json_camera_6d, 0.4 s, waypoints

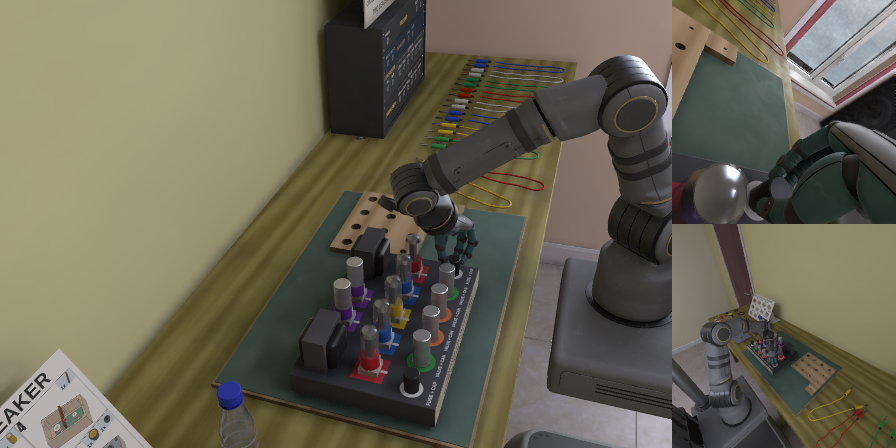R 204 61 1147, 5 83 56, 81 -36 47, 15, tips 13 24 104, 18 52 105, 3 53 105. Base. Camera 781, -5 -83 -55
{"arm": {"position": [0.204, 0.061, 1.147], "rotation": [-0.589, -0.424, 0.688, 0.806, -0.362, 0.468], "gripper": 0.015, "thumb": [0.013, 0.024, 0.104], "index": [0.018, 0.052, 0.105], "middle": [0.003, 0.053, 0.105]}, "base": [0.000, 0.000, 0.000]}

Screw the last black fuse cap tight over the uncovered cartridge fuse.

{"arm": {"position": [0.204, 0.061, 1.147], "rotation": [0.159, -0.554, 0.817, 0.986, 0.043, -0.163], "gripper": 0.001, "thumb": [0.014, 0.035, 0.102], "index": [0.018, 0.047, 0.103], "middle": [0.003, 0.050, 0.104]}, "base": [0.000, 0.000, 0.000]}
